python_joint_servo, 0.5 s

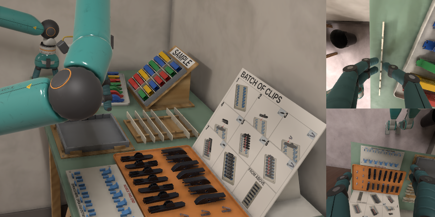R joints 131 88 -61 113 125 -113 -25, 382 -255 1112, 0 0 -100, 0 100 0, 126, tips 0 -75 146, 12 74 147, -12 74 147. L joints 111 89 -102 79 -73 78 -2, 513 490 833, -10 2 -99, 97 -21 -10, 8, tips 0 13 146, 12 -12 147, -12 -12 147. Torso joints 387. Base. Camera -60 -1244 1545, 50 77 -40, 85 -52 5
right.servo_j([2.282, 1.533, -1.072, 1.980, 2.175, -1.967, -0.443])
right.gripper.move(0.126)
right.move_thumb(0.000, -0.075, 0.146)
right.move_index(0.012, 0.074, 0.147)
right.move_middle(-0.012, 0.074, 0.147)
left.servo_j([1.945, 1.554, -1.773, 1.379, -1.266, 1.358, -0.036])
left.gripper.move(0.008)
left.move_thumb(0.000, 0.013, 0.146)
left.move_index(0.012, -0.012, 0.147)
left.move_middle(-0.012, -0.012, 0.147)
torso.move(0.387)
base.move(0.000, 0.000, 0.000)

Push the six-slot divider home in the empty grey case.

right.servo_j([2.283, 1.533, -1.072, 1.980, 2.176, -1.967, -0.443])
left.servo_j([1.922, 1.546, -1.776, 1.380, -1.267, 1.328, -0.034])
left.gripper.move(0.009)
left.move_index(0.012, -0.013, 0.146)
left.move_middle(-0.012, -0.013, 0.146)
